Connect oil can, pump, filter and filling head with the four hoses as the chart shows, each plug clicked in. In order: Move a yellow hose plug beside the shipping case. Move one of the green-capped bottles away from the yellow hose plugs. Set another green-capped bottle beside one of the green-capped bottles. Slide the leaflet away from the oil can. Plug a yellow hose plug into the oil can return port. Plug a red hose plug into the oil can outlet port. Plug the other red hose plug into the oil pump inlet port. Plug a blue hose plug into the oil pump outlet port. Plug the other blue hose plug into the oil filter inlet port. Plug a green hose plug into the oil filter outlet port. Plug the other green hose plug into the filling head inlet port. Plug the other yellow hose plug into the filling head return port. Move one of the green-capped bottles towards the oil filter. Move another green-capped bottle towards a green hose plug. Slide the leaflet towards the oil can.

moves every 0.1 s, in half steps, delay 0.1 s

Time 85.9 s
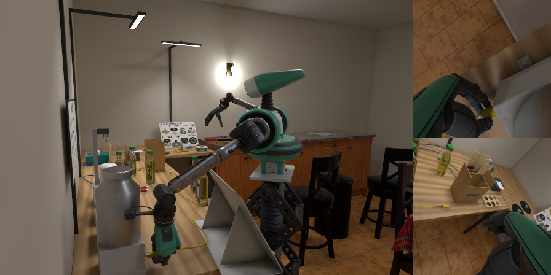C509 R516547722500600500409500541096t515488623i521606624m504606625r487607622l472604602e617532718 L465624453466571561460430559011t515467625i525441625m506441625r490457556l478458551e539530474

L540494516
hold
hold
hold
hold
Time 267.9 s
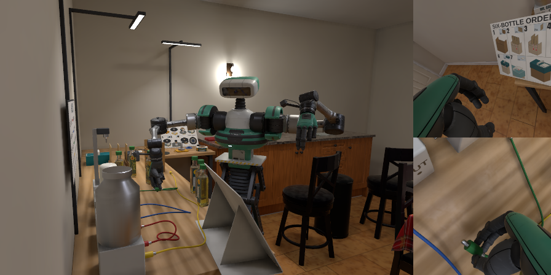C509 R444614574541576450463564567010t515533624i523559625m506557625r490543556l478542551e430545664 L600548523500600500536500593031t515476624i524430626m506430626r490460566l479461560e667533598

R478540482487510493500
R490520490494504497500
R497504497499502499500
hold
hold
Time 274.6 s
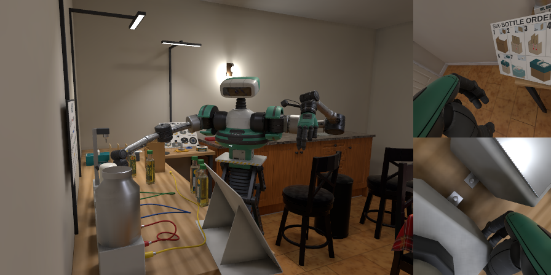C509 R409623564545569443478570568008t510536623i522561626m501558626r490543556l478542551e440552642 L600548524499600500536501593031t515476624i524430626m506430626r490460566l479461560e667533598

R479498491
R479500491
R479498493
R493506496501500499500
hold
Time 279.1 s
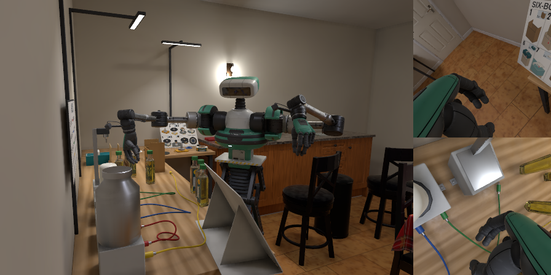C509 R418572575555579474444558559031t515524624i524570625m506570625r490540566l479539560e433532653 L597555526493600503484496599031t515476624i524430626m506430626r490460566l479461560e664534593

R503460511506464511500
R503462511505464513500
R505466513505462513500e499474507
R505468513502462513500e500466514
R505470513502464513500
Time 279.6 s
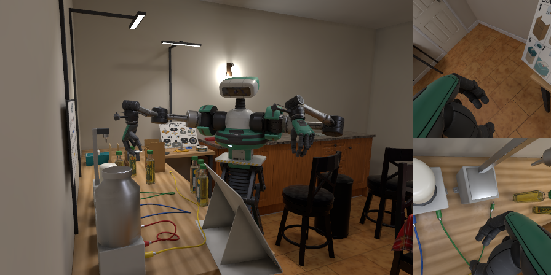C509 R419563579551586495422549538031t515524624i524570625m506570625r490540566l479539560e433526654 L597555526492600504480494598031t515476624i524430626m506430626r490460566l479461560e663535592

R505474513500464511500
R505476513499462513500
R505478513499462513500
R505478513499464513500
R505480515497464511500
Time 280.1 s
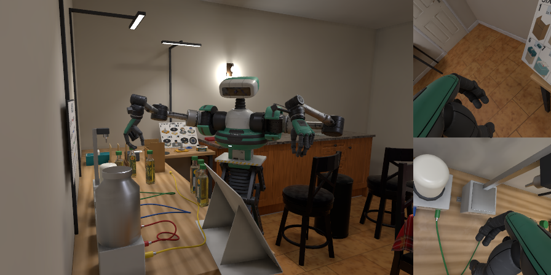C509 R420557583539591511408538507031t515524624i524570625m506570625r490540566l479539560e432523659 L597555526492600504480494598031t515476624i524430626m506430626r490460566l479461560e663535592

R506482514495464511500
R506482514495462511500
R505482515495462511500
R505484515495464511500
R505486515493464510500
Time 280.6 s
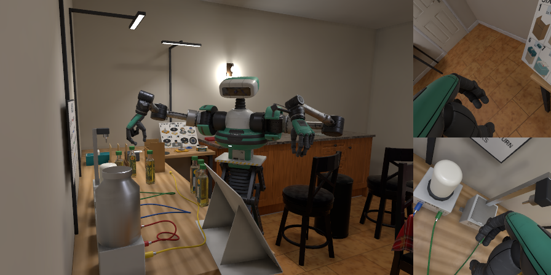C509 R420553587526595516407529478031t515524624i524570625m506570625r490540566l479539560e430523668 L597555526492600504480494598031t515476624i524430626m506430626r490460566l479461560e663535592

R506488514492464509500
R506488517490464510500
R506488517490464510500
R506490517490462507500
R505492515489462506500
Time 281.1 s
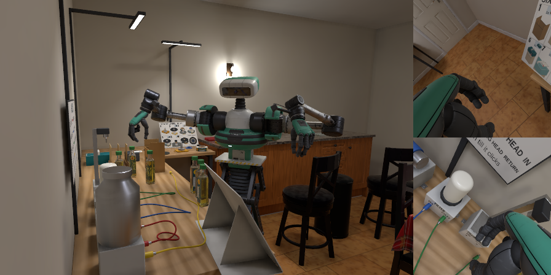C509 R421550591512598515417519447031t515524624i524570625m506570625r490540566l479539560e429525678 L597555526492600504480494598031t515476624i524430626m506430626r490460566l479461560e663535592

R503492517489464506500
R503492517489464506500
R505494518489464506500
R505496518487464505500
R503496517487464502500
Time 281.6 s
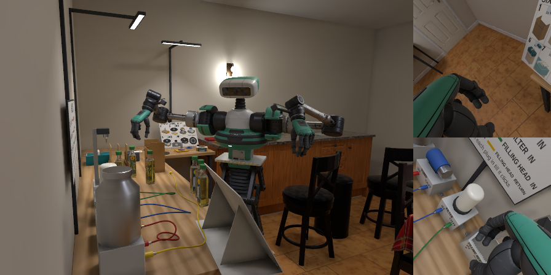C509 R422549595503600508438508422031t515524624i524570625m506570625r490540566l479539560e430529691 L597555526492600504480494598031t515476624i524430626m506430626r490460566l479461560e663535592

R503496517487462502500
R502496516487466502500
R502498510492478500500
hold
R500500500500498500500
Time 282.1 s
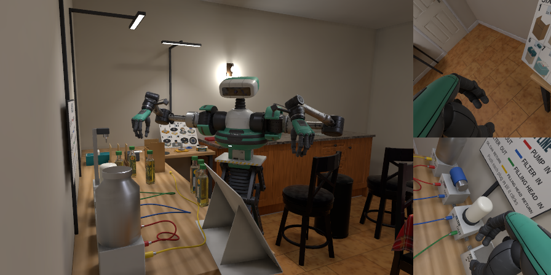C509 R422548597501600500457500410031t515524624i524570625m506570625r490540566l479539560e431532699 L597555526492600504480495598031t515476624i524430626m506430626r490460566l479461560e663535592

hold
R500500500
hold
hold
R500502503
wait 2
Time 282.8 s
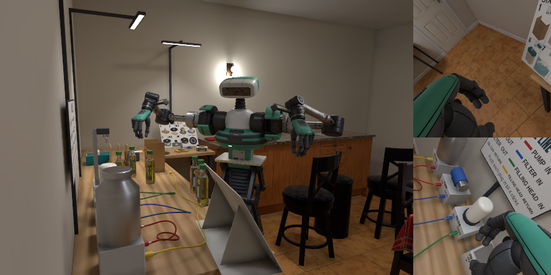C509 R422549598501600500457501410031t515524624i524570625m506570625r490540566l479539560e431532699 L597555526493600504480495598031t515476624i524430626m506430626r490460566l479461560e663535592

hold
B500500498
B499498493
B499496484
B499495476
R496500502 B499493467
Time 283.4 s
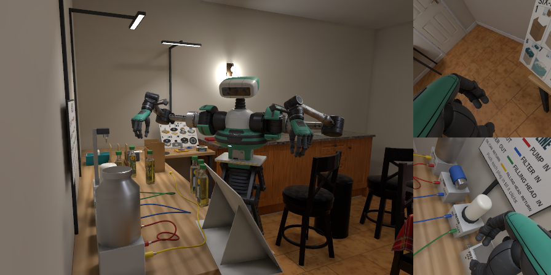C509 R420549602501600500455501411031t515524624i524570625m506570625r490540566l479539560e432532705 L592555525492600504483494598031t515476624i524430626m506430626r490460566l479461560e659535589

B499491459
B498489451
B498488445
B497486438
B497484431
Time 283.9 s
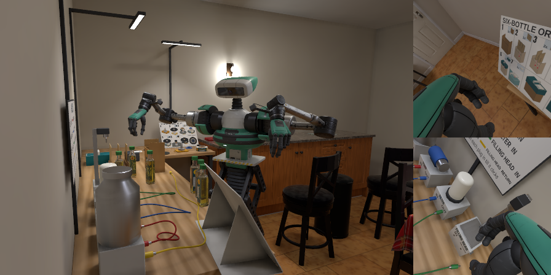C509 R407549627501600500441501419031t515524624i524570625m506570625r490540566l479539560e437532729 L565555524493600506499494600031t515476624i524430626m506430626r490460566l479461560e640535575

B497483426
B497482422
B496482418
B496481414
B496481412
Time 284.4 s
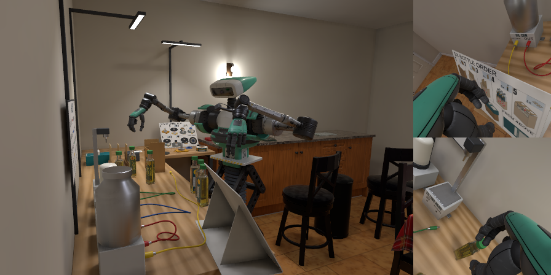C509 R396549674501600500421501438031t515524624i524570625m506570625r490540566l479539560e453532765 L520555532495600507526494596031t515476624i524430626m506430626r490460566l479461560e605535560

B496480411
B496480411
B496480411
B496480412
B496481414
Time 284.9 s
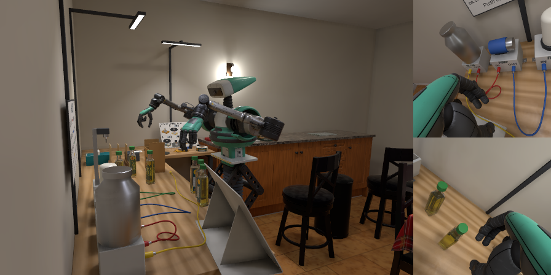C509 R400549729501600499406501466031t515524624i524570625m506570625r490540566l479539560e481532798 L474555555498600508555494583031t515476624i524430626m506430626r490460566l479461560e564535556

B496482418
B496483422
B497483426
B497485431
B497486437
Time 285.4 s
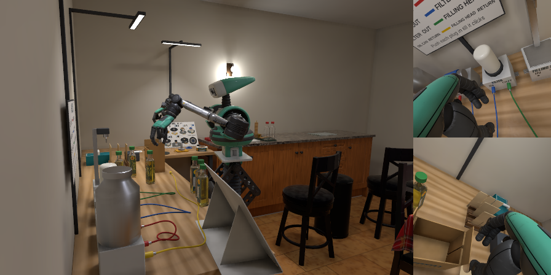C509 R418549775501600499400500493031t515524624i524570625m506570625r490540566l479539560e514532818 L441555588500600509576494565031t515476624i524430626m506430626r490460566l479461560e528535563

B498487444
B498489451
B498491459
B499493467
B500494476
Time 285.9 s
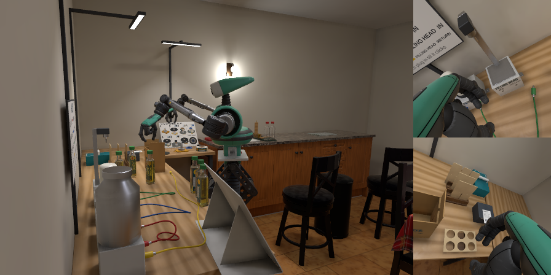C509 R435549801500600499401500511031t515524624i524570625m506570625r490540566l479539560e536532826 L425555613502600508586495551031t515476624i524430626m506430626r490460566l479461560e508535572

B499496484
hold
hold
hold
hold
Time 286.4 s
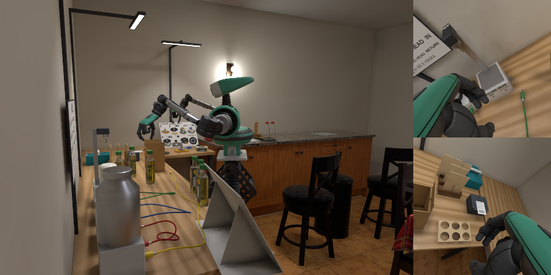C509 R440549806500600499401500515031t515524624i524570625m506570625r490540566l479539560e540532827 L422555618502600508588495547031t515476624i524430626m506430626r490460566l479461560e504535574

hold
hold
hold
hold
hold
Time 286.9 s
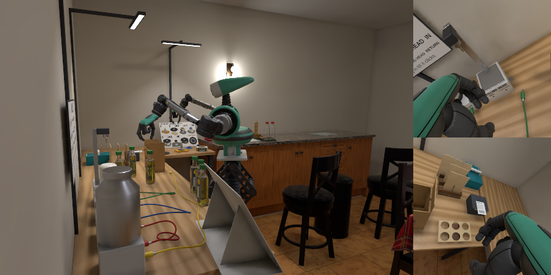C509 R440549806500600499401501515031t515524624i524570625m506570625r490540566l479539560e540532827 L422555618502600508588495547031t515476624i524430626m506430626r490460566l479461560e505535574

L482540505500484500500
L462580508500470500500
L454602511501462499500
L454598511500460500500
L458596510499458501500
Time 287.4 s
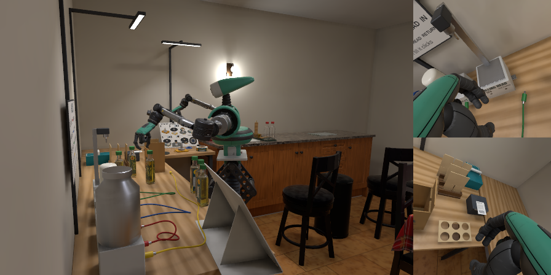C509 R440549806500600499401501515031t515524624i524570625m506570625r490540566l479539560e540532827 L414573620500600509574494567031t515476624i524430626m506430626r490460566l479461560e496540577

L459594508499458501500
L461590509499460501500
L461586509499460501500e449534539
L462584508496460502500e450532544
L462582508496460502500
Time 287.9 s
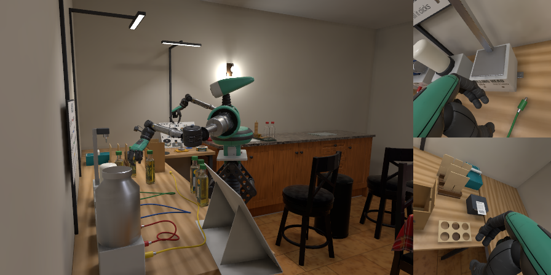C509 R440549806500600499401500515031t515524624i524570625m506570625r490540566l479539560e540532827 L403595622497600507546495589031t515476624i524430626m506430626r490460566l479461560e483549587

L463582509494460503500
L463582509493460502500
L462578511493460502500
L462576511493462502500
L463570509493464502500
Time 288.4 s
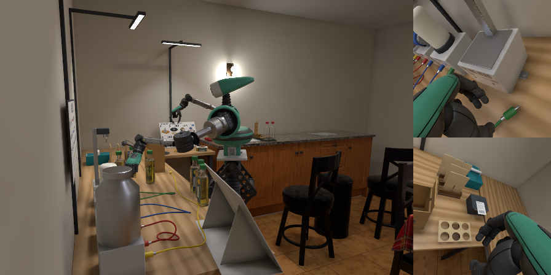C509 R440549806500600499401501515031t515524624i524570625m506570625r490540566l479539560e540532827 L393616624494600500513501599031t515476624i524430626m506430626r490460566l479461560e471559604

L470560508492470500500
L482536505494482500500
hold
hold
hold
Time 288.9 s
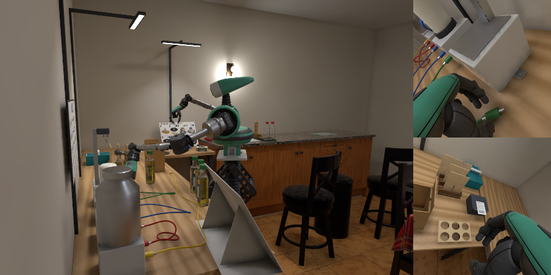C509 R440549806500600499401501514031t515524624i524570625m506570625r490540566l479539560e540532827 L389624625495600496499504600031t515476624i524430626m506430626r490460566l479461560e466563614

hold
L508516491500498497500
L517532483500498494500
L515540484e504508496
L507536493
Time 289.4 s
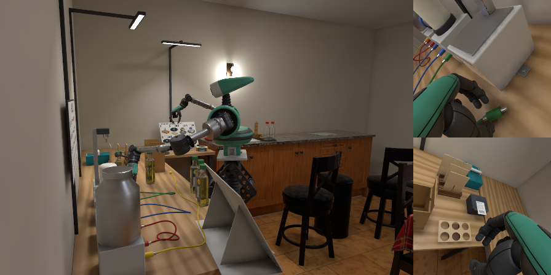C509 R440549806500600499401501514031t515524624i524570625m506570625r490540566l479539560e540532827 L392629622497600495498505600031t515476624i524430626m506430626r490460566l479461560e467564614

L501530499
L500522500
L499512501
hold
hold
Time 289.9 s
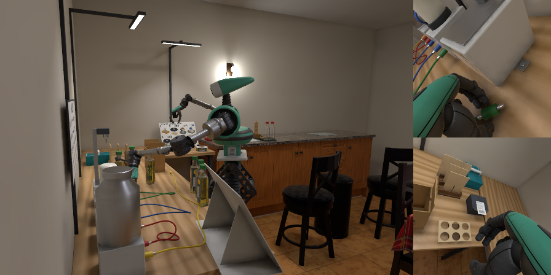C509 R440549806500600499401500514031t515524624i524570625m506570625r490540566l479539560e540532827 L392633622496600496498504600030t514475624i524430626m506430626r490460566l479461560e467565615

hold
L500502500500500497500t501502501
L500498500t501500501i500504500m501503500
L497498500t500497501i500506500m501505500
Lt500496500i500506500m500506500
Lt500494500i500506500m500506500
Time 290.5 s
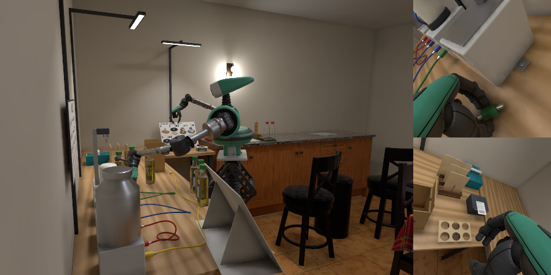C509 R440549806500600499401501515031t515524624i524570625m506570625r490540566l479539560e540532827 L391633622498600496498504600024t514474625i524435626m507434626r490460566l479461560e467565615

Lt501494500i500506500m500506500
Lt500495500i500506500m500506500
Lt500495500i500506500m500506500
Lt500498499i500502499m500501499
Lt501490497i499505498m500503498r500500499l500500499
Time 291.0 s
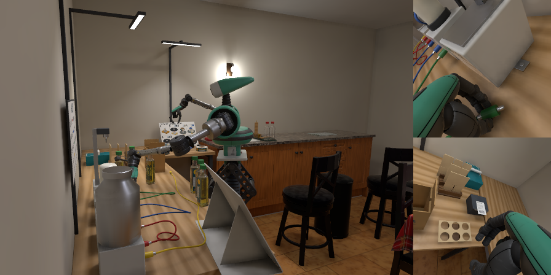C509 R440549806500600499401501515031t515524624i524570625m506570625r490540566l479539560e540532827 L391633622498600496498504600014t515469625i524441626m507441626r490460566l479461560e467565615

Lt502483494i498508497m499506496r500500497l501500497
Lt502478492i498510496m499509495
L501492501t502480493m499509496r500500497
L501484501i498511495m500509496r500500497l501500497
L500468500i498511496
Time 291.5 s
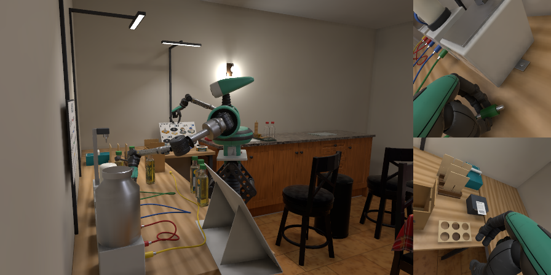C509 R440549806500600499401501515031t515524624i524570625m506570625r490540566l479539560e540532827 L391631622498600496498504600011t515467624i524441625m506441625r490460562l479461556e467565615

L500456500r500500497
L500446500r500499497l500500498
L499442499
L499440499
L501444499r500499498l500499498
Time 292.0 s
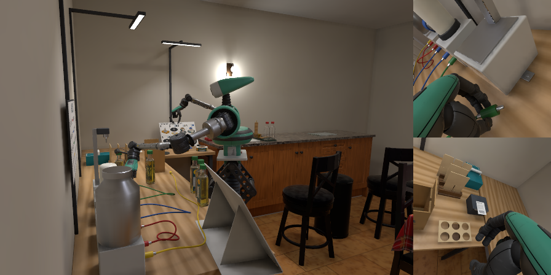C509 R440549806500600499401501514031t515524624i524570625m506570625r490540566l479539560e540532827 L391619622498600496498504600011t515467624i524441625m507441625r490460558l479461553e467561611

L501464499
L500486500
Lt503480493r500499499l500499499
hold
hold
L517494485509500503500r499499499l500499500e516492466
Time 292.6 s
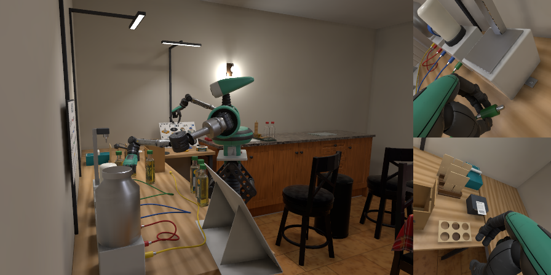C509 R440549806500600499401501514031t515524624i524570625m506570625r490540566l479539560e540532827 L391614622498600496498504600011t515467624i524441625m507441625r490458556l478459551e467559610

L532486470519498507500
L541478457524494509500
L543474458527490509500
L540470464527486506500
L533470471527480504500
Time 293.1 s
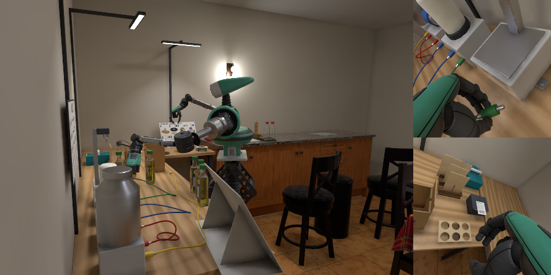C509 R440549806500600499401500514031t515524624i524570625m506570625r490540566l479539560e540532827 L400609614490598515492485599011t515467624i524441625m507441625r490457556l478458551e478556593

L525478480526474502500
L522496485524472498500
L526516484524470498500
L535534478523470499500
L545544471523472502500
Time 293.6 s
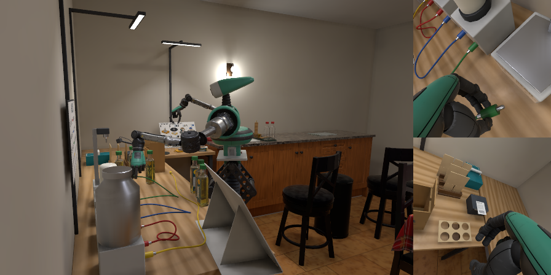C509 R440549806500600499401501514031t515524624i524570625m506570625r490540566l479539560e540532827 L406608611484594530472466590011t515467624i524441625m507441625r490457556l478458551e486556587

L550550468524476504500
L547546468521482504500
L539538474517486505500
L524522484510492504500
hold
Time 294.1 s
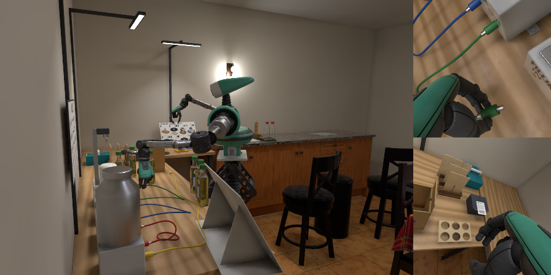C509 R440549806500600499401501514031t515524624i524570625m506570625r490540566l479539560e540532827 L416619604475587543459450576011t515467624i524441625m507441625r490457556l478458551e499553578

hold
hold
hold
L481504488501498496500
L464510477504494493500e465514522
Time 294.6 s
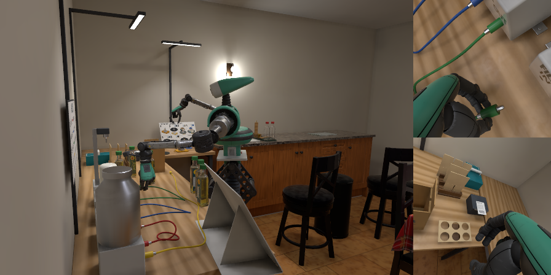C509 R440549806500600499401501515031t515524624i524570625m506570625r490540566l479539560e540532827 L417620604474586543458450576011t515467624i524441625m507441625r490457556l478458551e498554579

L454512470505492491500
L453510469503492491500
L457510473503494491500
L461508477503496494500
L470504482500496497500
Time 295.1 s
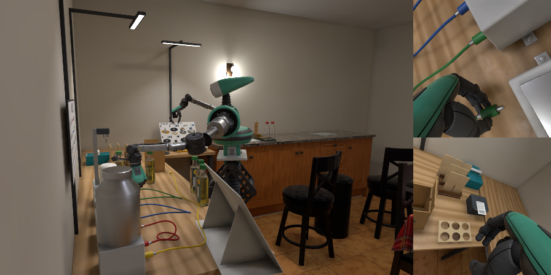C509 R440549806500600499401501515031t515524624i524570625m506570625r490540566l479539560e540532827 L405622597479587545450450571011t515467624i524441625m507441625r490457556l478458551e486558587

L477500486
L483500492
L486500495
L487500496
L487498496t504480493i497512496m499508497r500499500
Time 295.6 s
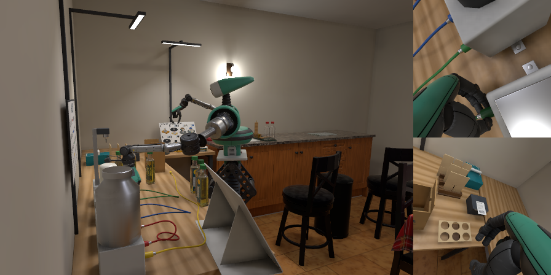C509 R440549806500600499401501515031t515524624i524570625m506570625r490540566l479539560e540532827 L400623594479587545449451571011t515467624i524441625m507441625r490457556l478458551e482559591

L490498496
hold
L497498497
hold
hold
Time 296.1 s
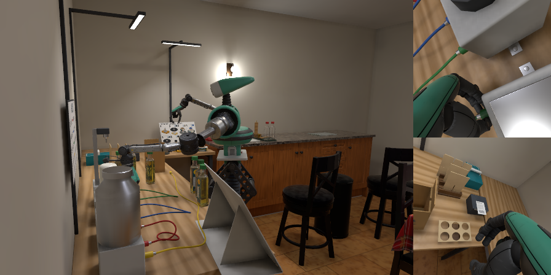C509 R440549806500600499401500514031t515524624i524570625m506570625r490540566l479539560e540532827 L399623594479587545449451571011t514467624i523441626m506441625r490457556l478458551e481559592

L491498497501494499500t506472488i498517493m500513494
L486496498503492497500t507466484i497520491m499516492
L483496498503492497500
L484496499500494497500m499516492
L484496496
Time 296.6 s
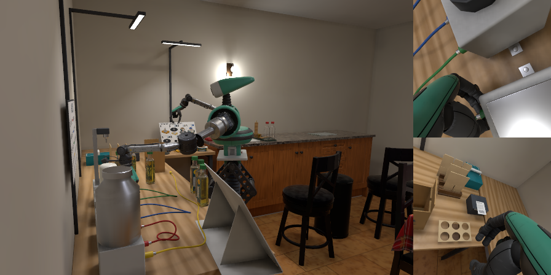C509 R440549806500600499401500514031t515524624i524570625m506570625r490540566l479539560e540532827 L398622594479587545444451567010t513466624i522441626m504441625r490457556l478458551e477558596

L483494495
L480496495500498503500
L479500496t506467484i498519492m501517491
L476500496
L476500496
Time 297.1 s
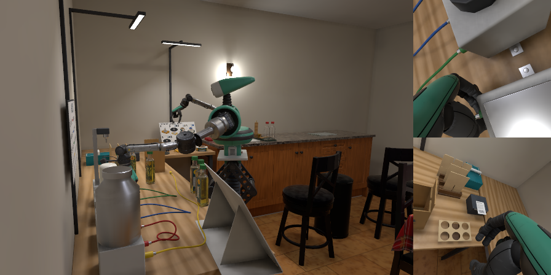C509 R441549806500600499401500514031t515524624i524570625m506570625r490540566l479539560e540532827 L397622593480587545443453567010t512464623i522440626m505439626r490457556l478458551e475558598

L482496496
L483490495
L486492492500504506500
L484496490499506507500
L483498492
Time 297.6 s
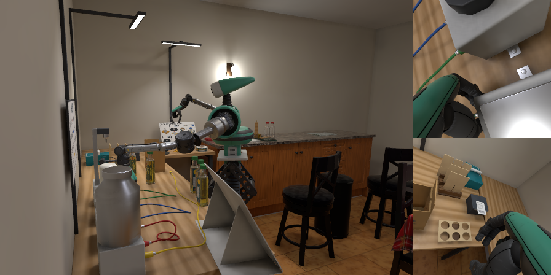C509 R440549806500600499401500515031t515524624i524570625m506570625r490540566l479539560e540532827 L396623593480587545444452567010t512464623i523439626m506438626r490457556l478458551e475558598

L483500495
hold
hold
L491500497
L503500500t505476490i498516494m499515493
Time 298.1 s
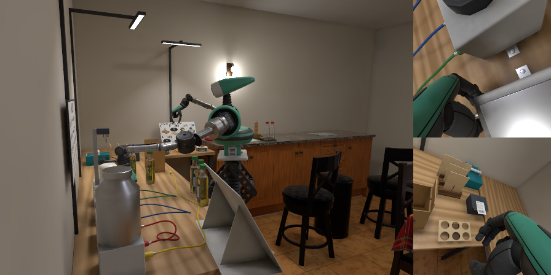C509 R441549806500600499401500514031t515524624i524570625m506570625r490540566l479539560e540532827 L396623593480587545445452568010t512464623i523439626m506438626r490457556l478458551e476558597

L503500500t501491497i500505498m500505498
Lt499500500i500499500m500499500
Lt499501500i499498500m500498500
Lt499501500i499498500m500498500
L500500500t499502500i499498500m500498500
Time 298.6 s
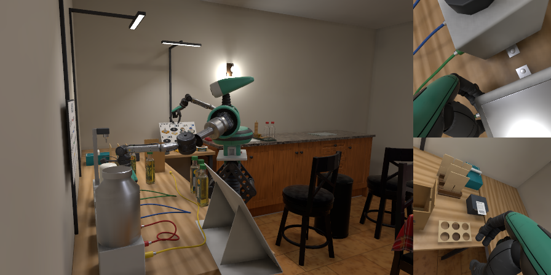C509 R440549806500600499401501515031t515524624i524570625m506570625r490540566l479539560e540532826 L397623593478587545445451568014t512466624i523437626m506437626r490457556l478458551e477559595

Lt500506500i500495500m500495500r500501501l500501501
Lt502510500i500493499m500491499r500500503l500501504
Li501494499m500494499r500501504l500501503
Lt503505501i501497500m500498500r500503505l501501505
L503496500m500501500r500502506l501501504
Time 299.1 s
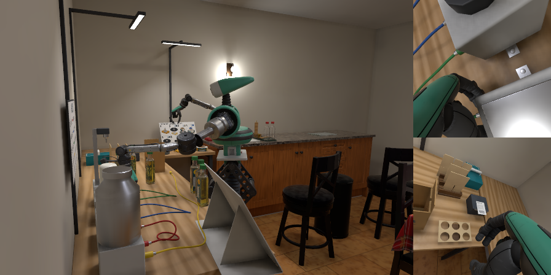C509 R440549806500600499401501515031t515524624i524570625m506570625r490540566l479539560e540532827 L397623593478587545446451568032t514476624i523430625m506429625r490458560l478460555e478559595

L510484496r500500504l500500503
L520470491i500501500r500499503l500500502
L530458495r500500502
L537454505
L543452519l501500501
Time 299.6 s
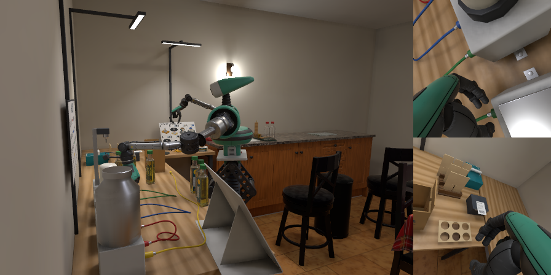C509 R440549806500600499401501514031t515524624i524570625m506570625r490540566l479539560e540532827 L402615592478587544446451568031t515476625i523430626m506430625r490459565l478460559e484556589

L543458524
L527472518
Ll500501501
hold
L499500501
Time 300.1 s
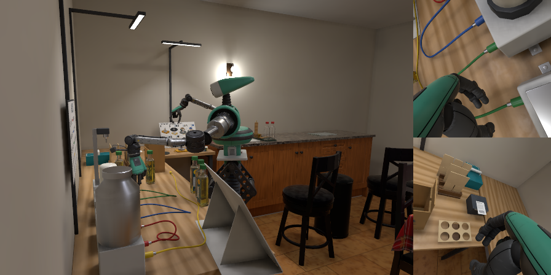C509 R440549806500600499401501515031t515524624i524570625m506570625r490540566l479539560e540532827 L408609596478587544446451568031t515476625i523430626m506430625r490459566l478461560e489554584

hold
L510498521499506501500
L527496556497514503500
L540496585494522506500e522490482
L542494598496526507500
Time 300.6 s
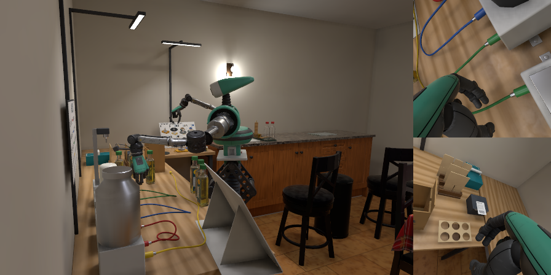C509 R440549806500600499401501515031t515524624i524570625m506570625r490540566l479539560e540532827 L412609605480587544453452574031t515476625i523430626m506430625r490459566l478461560e492554582

L544494599496526507500
L542494598497528506500
L542496598497528506500
L539496598499530507500
L538496599497530509500
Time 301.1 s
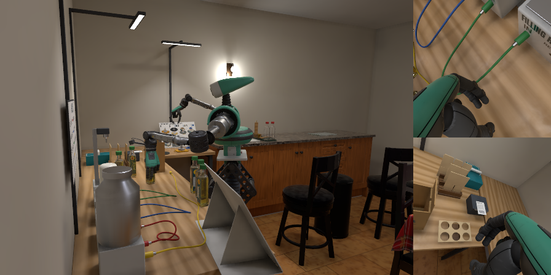C509 R440549806500600499401501515031t515524624i524570625m506570625r490540566l479539560e540532827 L423608630485588546475452584031t515476625i523430626m506430625r490459566l478461560e493554582

L536494601499532510500
L534494601500534508500
L534496601499534507500e470518526
L531496598499536507500
L528496598500536508500
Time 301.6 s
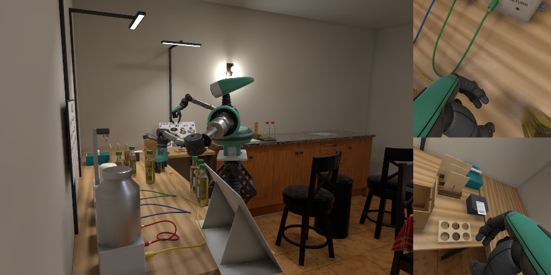C509 R440549806500600499401501515031t515524624i524570625m506570625r490540566l479539560e540532827 L432607656492588547504453588031t515476625i523430626m506430625r490459566l478461560e486559588

L526498594499538507500
L523500591499538507500
L518500589497538506500
L516502584496536507500
L512504580496536507500
